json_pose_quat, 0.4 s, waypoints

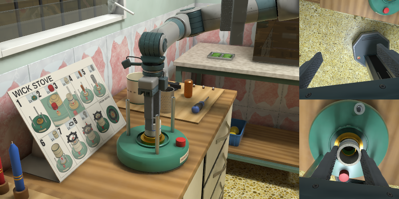R 612 6 968, 0 0 -100, -30 -95 0, 52. L 436 274 1318, 0 0 -100, 0 -100 0, 128. Base. Camera 563 993 1455, 6 -92 -38, -100 -6 0
{"right": {"position": [0.612, 0.006, 0.968], "rotation": [0.000, 0.988, -0.153, 0.000], "gripper": 0.052}, "left": {"position": [0.436, 0.274, 1.318], "rotation": [0.000, 1.000, 0.000, -0.001], "gripper": 0.128}, "base": [0.000, 0.000, 0.000]}

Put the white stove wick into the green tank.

{"right": {"position": [0.611, 0.007, 0.945], "rotation": [-0.001, 0.988, -0.153, 0.004], "gripper": 0.045}, "left": {"position": [0.435, 0.274, 1.319]}}
